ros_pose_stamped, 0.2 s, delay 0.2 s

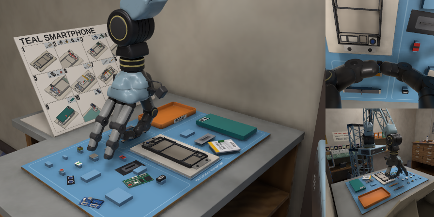R 585 -323 905, 1 0 -100, 36 93 0, 1, tips 0 -14 158, 30 110 168, 0 10 160, -30 110 168. Camera 226 430 1308, 32 -87 -37, -94 -35 0
pose: {position: {x: 0.5853, y: -0.3233, z: 0.9055}, orientation: {x: 0.183, y: 0.983, z: 0.001, w: 0.003}}
gripper: {position: 0.0006}
thumb: {thumb_x: 0.0000, thumb_y: -0.0136, thumb_z: 0.1582}
index: {index_x: 0.0303, index_y: 0.1103, index_z: 0.1680}
middle: {middle_x: 0.0000, middle_y: 0.0103, middle_z: 0.1605}
ring: {ring_x: -0.0303, ring_y: 0.1103, ring_z: 0.1680}

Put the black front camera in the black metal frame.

pose: {position: {x: 0.5355, y: -0.3639, z: 0.8963}, orientation: {x: 0.183, y: 0.983, z: 0.001, w: 0.001}}
gripper: {position: 0.0000}
thumb: {thumb_x: 0.0000, thumb_y: -0.0109, thumb_z: 0.1562}
index: {index_x: 0.0303, index_y: 0.1108, index_z: 0.1674}
middle: {middle_x: 0.0000, middle_y: 0.0069, middle_z: 0.1582}
ring: {ring_x: -0.0303, ring_y: 0.1108, ring_z: 0.1675}
